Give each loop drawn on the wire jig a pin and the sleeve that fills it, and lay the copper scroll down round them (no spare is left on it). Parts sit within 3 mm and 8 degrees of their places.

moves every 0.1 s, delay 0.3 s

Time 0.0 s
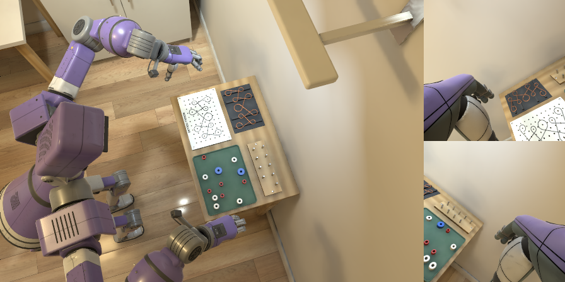C571 R508754271500600500592500538096t515488623i521606624m504606625r487607622e435713206 L476745398500600500408500462096t515512623i521394624m504394625r487393622e397732426

hold
R500499500 L500501500
R500497500e501499499 Le499499500
R500493500e501497499 Le498497501
R500490500e501494499 Le497495501
R499488500e500491499 L500501500e497494501
R500485500e500487499 Le496492502
R500483500e500484499 Le495491502
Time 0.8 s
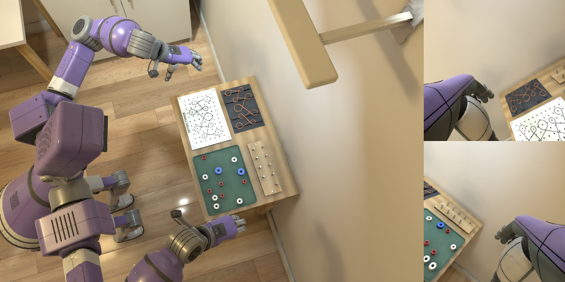C571 R508752271500600500592500538096t515488623i521606624m504606625r487607622e435712205 L476745398500600500408500462096t515512623i521394624m504394625r487393622e397730427

R500481500e500482500 Le495489502
R500480500e499481500 L500502500e495490502
R500478500e499479500 Le495489501
R500478500e499478500 Le494488501
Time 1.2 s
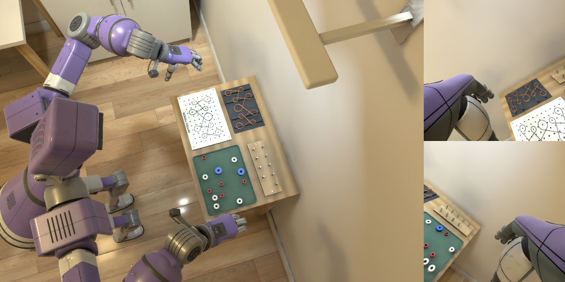C571 R507745271500600500592500538096t515488623i521606624m504606625r487607622e435705205 L476745398500600500408500462096t515512623i521394624m504394625r487393622e395727427

R500478500500500499500e498478500 Le494487501
R500479500e498479500 Le495488501
R500480500e499478500 L500500500e495487500
R500482500e499478501 Le495486500
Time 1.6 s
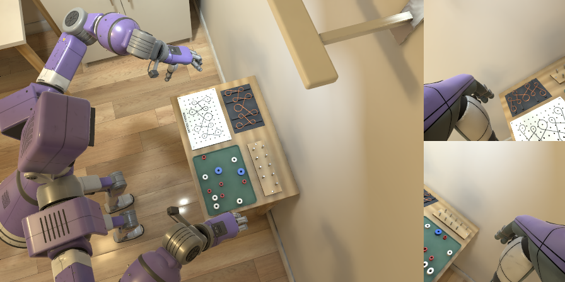C571 R507736271500600500592500538096t515488623i521606624m504606625r487607622e435696206 L476745398500600500408500462096t515512623i521394624m504394625r487393622e392721428

R501484500e499480501 Le495487500
R500487500e500485501 Le496491500
R500488500e500487500 L500498500e497492499
R500493500500500501500e501491500 Le498494499
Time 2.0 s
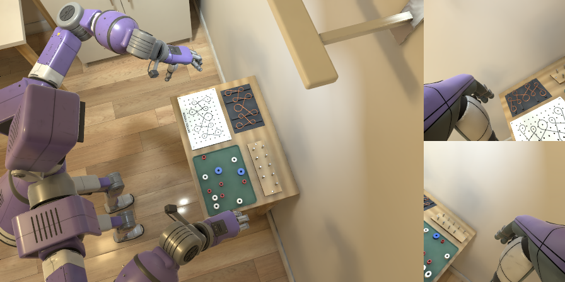C571 R507728271501600500592499538096t515488623i521606624m504606625r487607622e434687206 L476745398500600500408500462096t515512623i521394624m504394625r487393622e390716428

R501496500e501495501
hold
R500499500
hold
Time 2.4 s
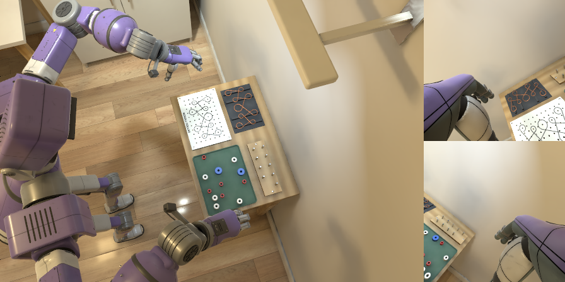C571 R508724271500600500592500538096t515488623i521606624m504606625r487607622e434683206 L476745398500600500408500462096t515512623i521394624m504394625r487393622e389713428

hold
hold
hold
B505496497
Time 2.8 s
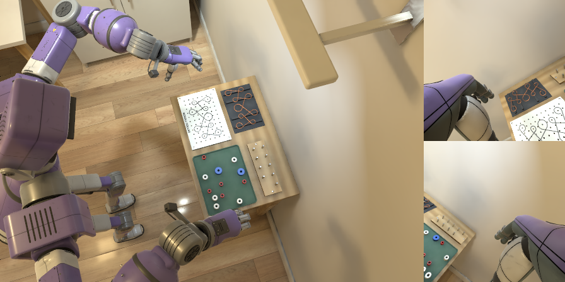C571 R508724271500600500592500538096t515488623i521606624m504606625r487607622e434683206 L476745398500600500408500462096t515512623i521394624m504394625r487393622e389714428

B514489493
B523480488
B531473485
B536469482
B538467480
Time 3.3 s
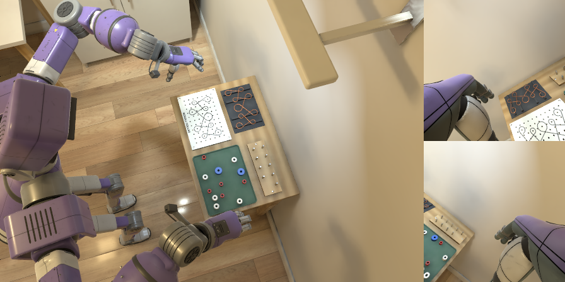C571 R510723268501600500593499537096t515488623i521606624m504606625r487607622e439683203 L480745396500600500407500463096t515512623i521394624m504394625r487393622e398714425

B538468480
B534471483
B528476486
B521482489
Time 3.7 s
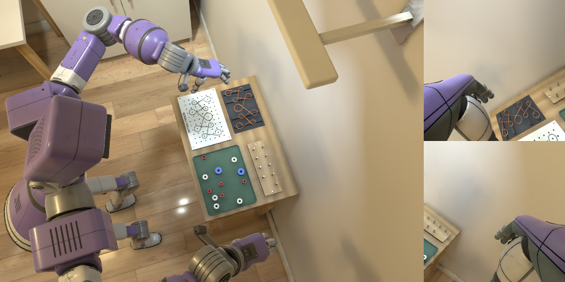C571 R529724253500600500595500532096t515488623i521606624m504606625r487607622e453683192 L505745382500600500405500468096t515512623i521394624m504394625r487393622e425714416

B511490493
hold
hold
hold
